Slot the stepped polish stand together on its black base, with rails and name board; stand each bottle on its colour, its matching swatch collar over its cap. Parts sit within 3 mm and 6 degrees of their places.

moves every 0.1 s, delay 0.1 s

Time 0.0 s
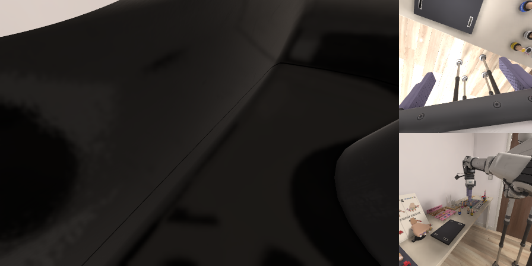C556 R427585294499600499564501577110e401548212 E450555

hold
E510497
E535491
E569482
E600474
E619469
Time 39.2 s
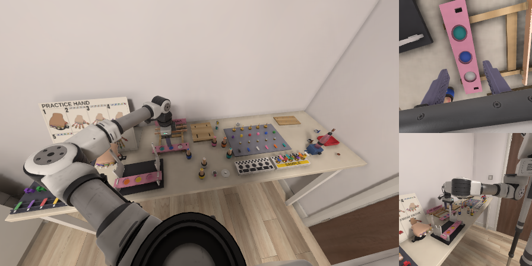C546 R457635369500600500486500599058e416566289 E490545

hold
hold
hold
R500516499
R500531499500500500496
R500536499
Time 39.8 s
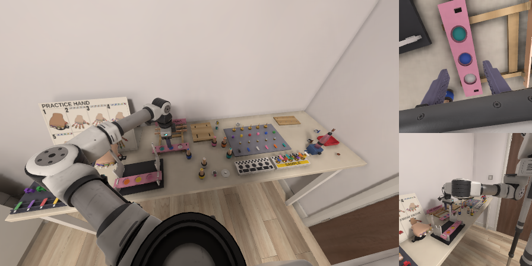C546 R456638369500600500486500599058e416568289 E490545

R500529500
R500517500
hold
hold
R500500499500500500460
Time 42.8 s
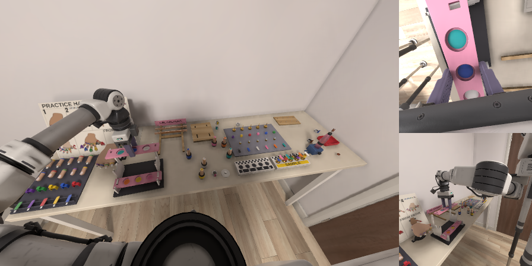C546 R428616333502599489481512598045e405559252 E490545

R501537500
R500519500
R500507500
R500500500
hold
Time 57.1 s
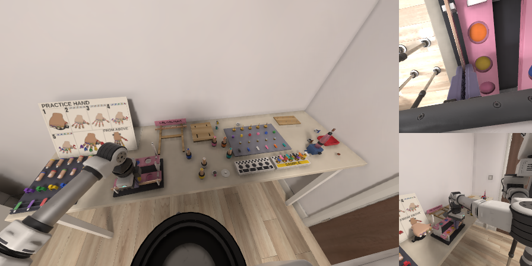C546 R428642311499600500480500598003e406580224 E490545

R500499500500500500500
hold
R500501500
R500503500
R500504500
R500504500500500500511
R500505500
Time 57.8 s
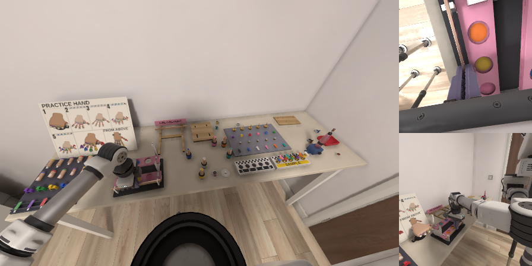C546 R427643311499600500480500598003e405580224 E490545

hold
hold
hold
hold
R499499501
R499485501
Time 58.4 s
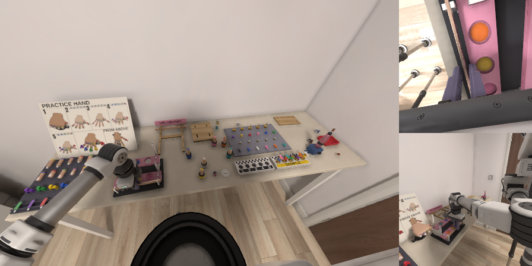C546 R428643311499600500480500598014e406580224 E490545

R500466502
R502448505
R503440510
R506439520
R510444531500500499503
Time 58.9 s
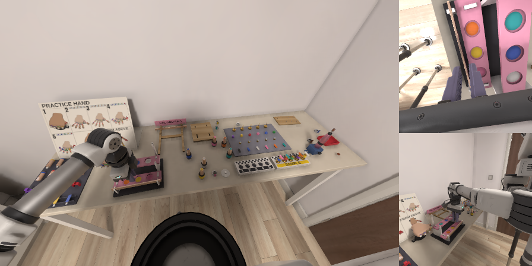C546 R428625313499600500480500598014e405570226 E490545

R516457544500501499500
R520472555
R522488561500501500500
R522500563500501500500
R522510563
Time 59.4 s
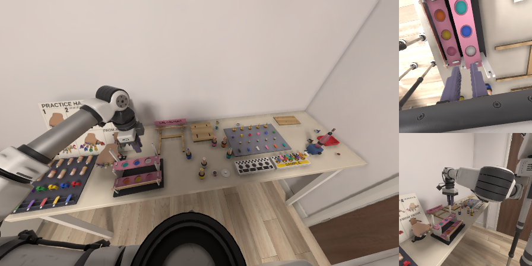C546 R438605339500600499482501598017e406558259 E490545

R522515563500501501500
R522518563
R522519562501501500500
R522520562501501500503
R521520562
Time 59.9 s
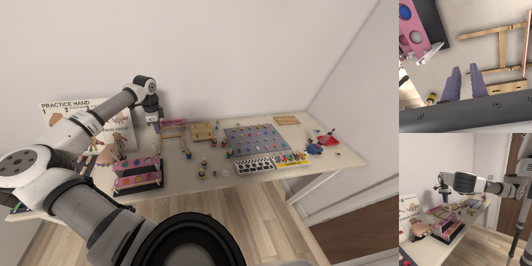C546 R448612368500600499483501599017e415560285 E490545

R521520562501501501500
R521520562501502501504
R521520561
R519522556501501501500
R513526540
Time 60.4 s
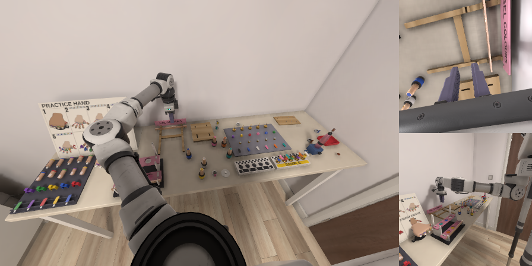C546 R460621399500600499485501599021e437566313 E490545

R506528522
R501519508
R500508502
hold
hold
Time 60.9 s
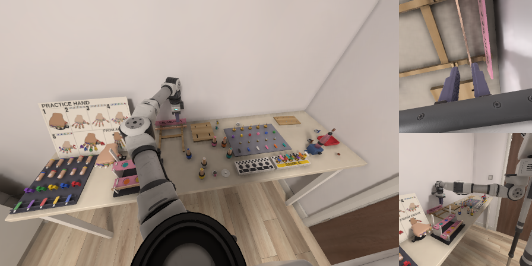C546 R464630411500600500486500599021e449572322 E490545

hold
R489512500
R478523500
R469531500
R470532499500500500497
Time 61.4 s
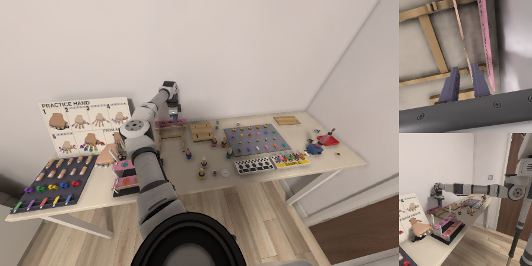C546 R457638411500600500486500599021e448576321 E490545

R479529499
R490524499
R497514500
R499506500
hold
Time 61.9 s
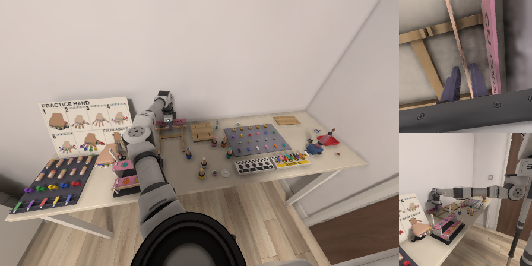C546 R451648411500600500486500599018e447581321 E490545

R500500500500500500482
hold
hold
hold
hold
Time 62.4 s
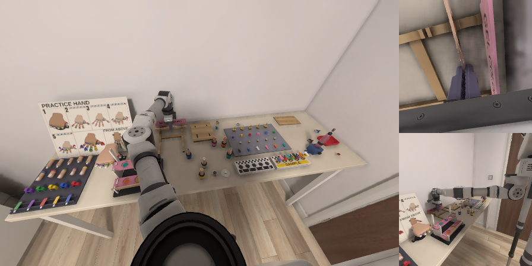C546 R451648411500600500486500599003e448581321 E490545

hold
hold
hold
R501499493
R502499486
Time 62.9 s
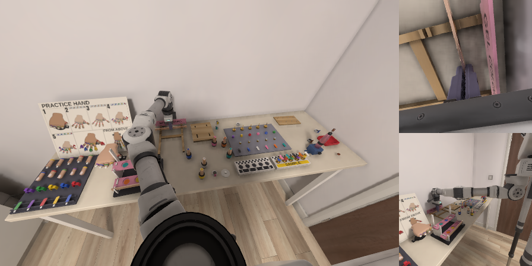C546 R451648411500600500486500599003e448581321 E490545

R502500482
R503497483
R502481489
R501462496
R500444500
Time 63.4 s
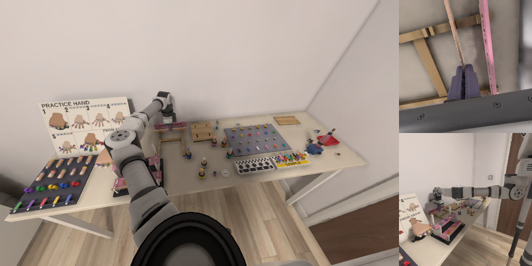C546 R452643403500600500486500599003e438579315 E490545

R499435498
R495436486502500500500
R490444470504499500500
R483460453506499501500e455481449
R479474443507499501500
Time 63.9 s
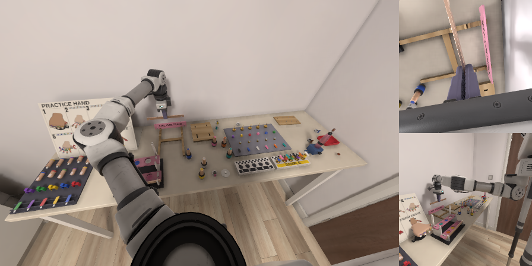C546 R448612392498600506485494599003e426561302 E490545

R478483438507499501500
R478484436507499500500
R478483436507498500500
R477484436508498501500
R477486436508499501500
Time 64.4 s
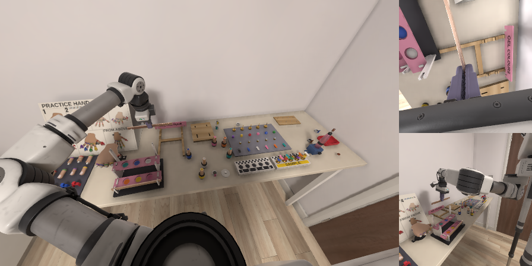C546 R437604363496598518483482597003e410558273 E490545

R478490436508499501500
R478502437507499501500
R480519442507499501500e501528424
R485540456505499500500
R491554472503499500500
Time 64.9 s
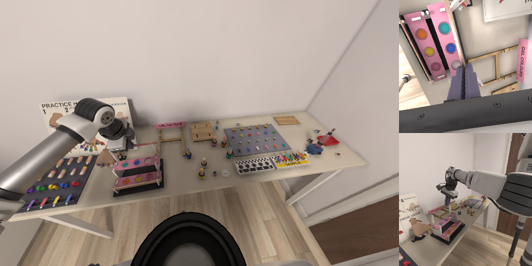C546 R426606332493595531482468593003e405563232 E490545

R496552486
R499541494
R500522499
R500508500
hold
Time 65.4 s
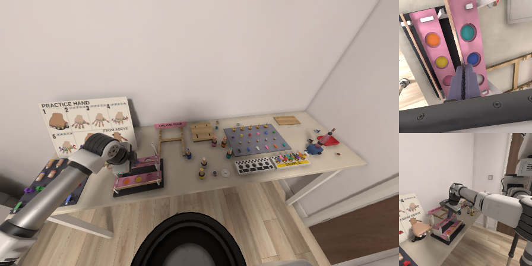C546 R424626326493594533481467592003e406577220 E490545

hold
R500502500
R500504500501500500500
R500505500
R500505500
R501505500
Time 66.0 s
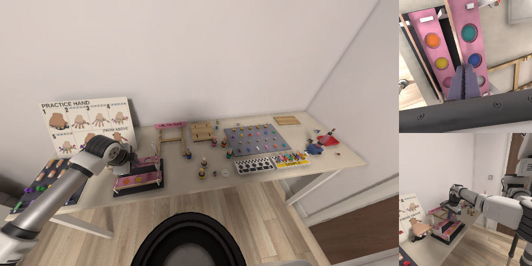C546 R424627326493594533481466592003e406578220 E490545

R501505500
hold
hold
hold
R500501500
R500503500
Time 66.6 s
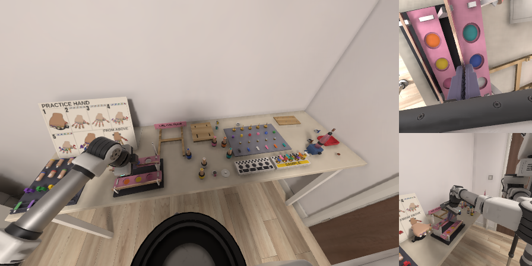C546 R424629326493594533481466592003e407579220 E490545

R500503499
R500503498
R501502498
R501502498498500499500
R501502497492500498500
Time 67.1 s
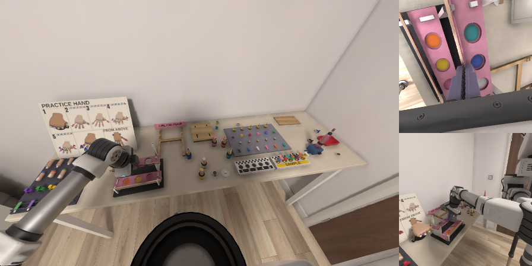C546 R424630326493594534481465592003e407579219 E490545

R500502497485500497500
R500503498481500496500
R500503499481500496500
R500503499484500497500
R500502500488500498500
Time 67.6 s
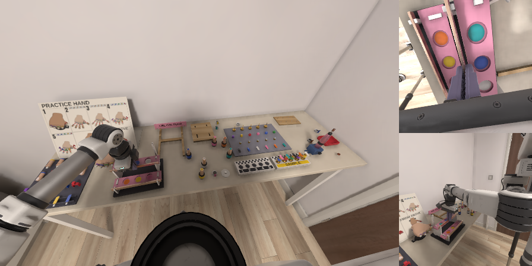C546 R424631326498600508480492598003e404573232 E490545

R500501500493500499500
hold
hold
hold
R500501500
R500503500
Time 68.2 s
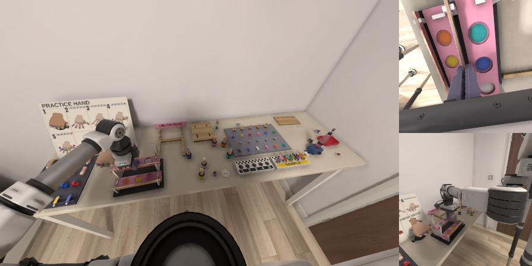C546 R424631326499600500480500598003e404570239 E490545

R500505500
R500505500500500500511
hold
hold
hold
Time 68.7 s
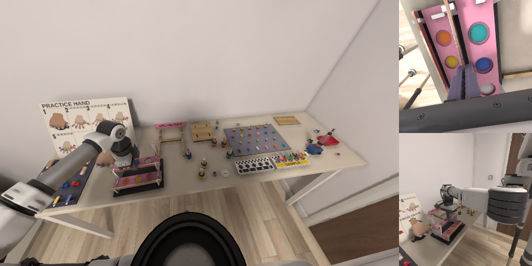C546 R424632326499600500480500598007e403571239 E490545

hold
hold
R500500501
R500484502
R501465505
R505449515e501479515
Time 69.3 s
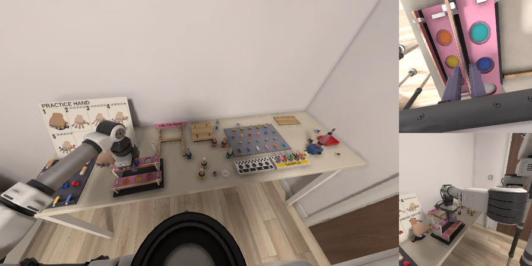C546 R425628326500600499480500598014e404567239 E490545

R511446527e502477529
R517460544500501500500e504480547
R522479556500501500503
R525496563500501500500
R526506565500501500504
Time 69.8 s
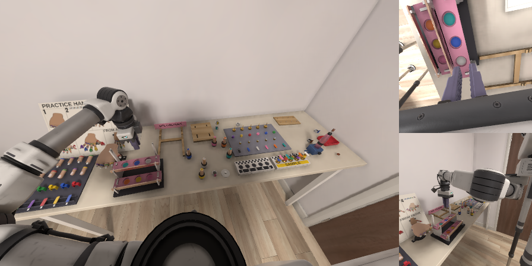C546 R431609343500600500481500598014e406560257 E490545

R526511565500502500500
R526513565
R526513565501501501500
R526513565501501501500
R525513565
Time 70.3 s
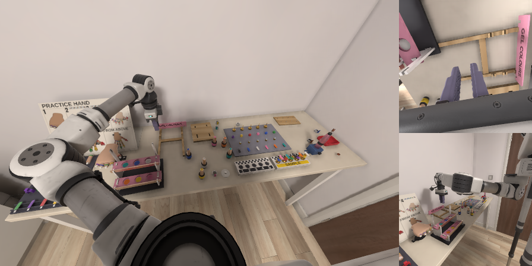C546 R445613376500600499483501599018e418562291 E490545

R525513564501501500503
R524513562501502501500
R522514558
R516519543501501501500
R509525526
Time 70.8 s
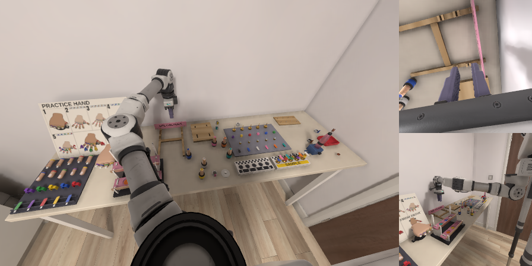C546 R458619408500600499485501599021e445566319 E490545

R502522511
R500511504
hold
hold
R488512498
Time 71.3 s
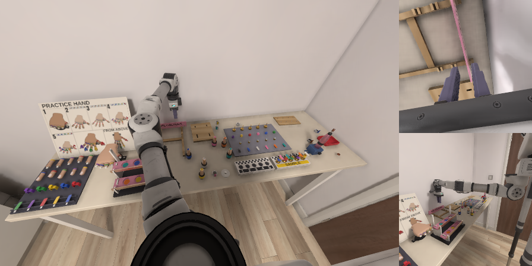C546 R461626415500600500486500599021e455571325 E490545

R478525497
R474533496
R478531497500500500497
R486529498
R495524499
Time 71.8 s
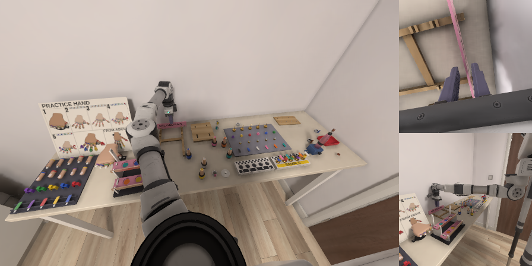C546 R451639414500600500485500599019e452578323 E490545

R500514500
R501505500
hold
R500500500500500500482
hold
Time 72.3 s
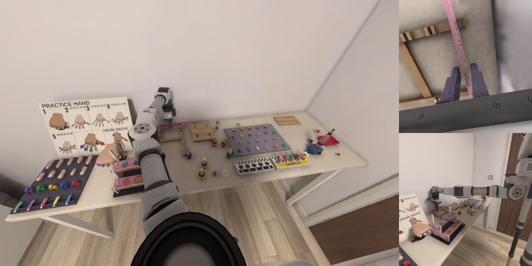C546 R451644413500600500485500599018e452580324 E490545

hold
hold
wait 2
R500481500
R500461499
R498442494501500500500
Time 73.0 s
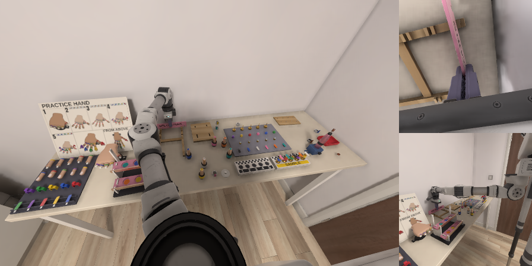C546 R450642413500600500485500599003e451579323 E490545

R496436489502500500500
R493433481503499500500
R492435474503499500500
R489440467504499501500
R487444461505499501500
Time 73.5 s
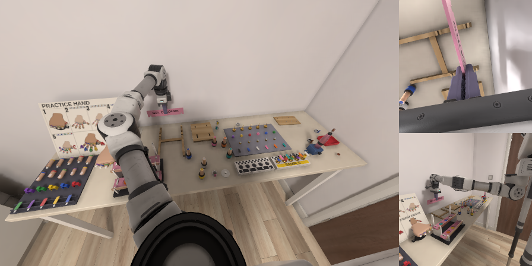C546 R448607404499600505485495599003e436558311 E490545

R485449455506499500500
R484452451506499500500
R483455448506499500500
R484456447506499501500
R483459446507499501500e476488440
